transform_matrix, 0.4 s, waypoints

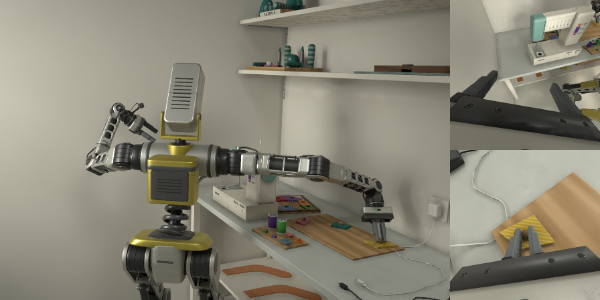R 44 -767 33, -60 -11 -79, -18 98 0, 14. L 489 238 317, 28 -77 -57, -96 -18 -23, 110. Base. Camera -1688 -405 646, 98 13 -17, 14 -99 3
right matrix: -0.778 -0.176 -0.603 0.044 -0.137 0.984 -0.110 -0.767 0.613 -0.003 -0.790 0.033; gripper: 0.014
left matrix: -0.076 -0.956 0.282 0.489 -0.610 -0.179 -0.772 0.238 0.789 -0.231 -0.570 0.317; gripper: 0.110
base: 0.000 0.000 0.000

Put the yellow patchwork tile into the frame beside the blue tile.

right matrix: -0.778 -0.176 -0.604 0.044 -0.137 0.984 -0.110 -0.767 0.614 -0.003 -0.790 0.044; gripper: 0.000
left matrix: -0.076 -0.956 0.282 0.489 -0.610 -0.180 -0.772 0.238 0.789 -0.231 -0.570 0.317
